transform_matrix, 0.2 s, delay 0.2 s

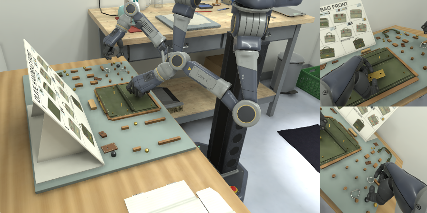R 420 -268 73, 0 0 -100, 97 26 0, 15, tips 17 26 107, 18 68 108, 6 44 74, -10 40 67, -21 39 60. L 403 4 35, 7 -42 -90, -99 4 -10, 10, tips 16 -29 107, 18 -64 108, 6 -45 63, -10 -43 56, -22 -42 51. Base. Camera 758 961 640, -36 -75 -55, -91 41 4
right matrix: -0.258 0.966 0.000 0.420 0.966 0.258 0.003 -0.268 0.003 0.001 -1.000 0.073; gripper: 0.015; thumb: 0.017 0.026 0.107; index: 0.018 0.068 0.108; middle: 0.006 0.044 0.074; ring: -0.010 0.040 0.067; little: -0.021 0.039 0.060
left matrix: -0.078 -0.994 0.070 0.403 -0.906 0.042 -0.422 0.004 0.417 -0.096 -0.904 0.035; gripper: 0.010; thumb: 0.016 -0.029 0.107; index: 0.018 -0.064 0.108; middle: 0.006 -0.045 0.063; ring: -0.010 -0.043 0.056; little: -0.022 -0.042 0.051
base: 0.000 0.000 0.000

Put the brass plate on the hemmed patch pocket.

right matrix: -0.258 0.966 0.000 0.419 0.966 0.258 0.002 -0.267 0.002 0.001 -1.000 0.074; index: 0.018 0.067 0.108; ring: -0.010 0.040 0.066; little: -0.021 0.039 0.059
left matrix: -0.072 -0.994 0.077 0.403 -0.898 0.031 -0.438 0.005 0.434 -0.100 -0.896 0.032; gripper: 0.000; thumb: 0.016 -0.038 0.102; index: 0.019 -0.054 0.104; ring: -0.011 -0.043 0.056
